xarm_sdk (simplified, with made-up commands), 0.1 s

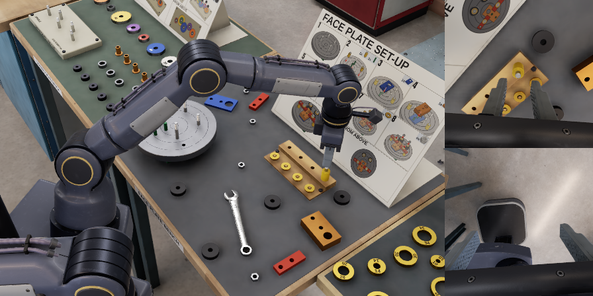R 399 -198 310, 0 0 -100, 0 -100 0, 110. L 551 492 101, -1 0 -100, 11 -99 0, 32. Base. Camera 650 -456 1046, -26 66 -70, 93 36 -1
right.set_servo_cartesian([398.9, -198.4, 310.0, -180.0, 0.1, -0.1])
right.set_gripper_position(850)
left.set_servo_cartesian([551.2, 491.9, 101.1, 179.9, 0.4, 6.4])
left.set_gripper_position(246)
base.move(0.0, 0.0, 0.0)

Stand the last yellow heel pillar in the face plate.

right.set_servo_cartesian([398.5, -198.5, 310.1, -180.0, 0.0, -0.1])
left.set_servo_cartesian([551.8, 492.5, 96.3, 180.1, 0.1, 6.4])
base.move(0.0, 0.1, 0.0)
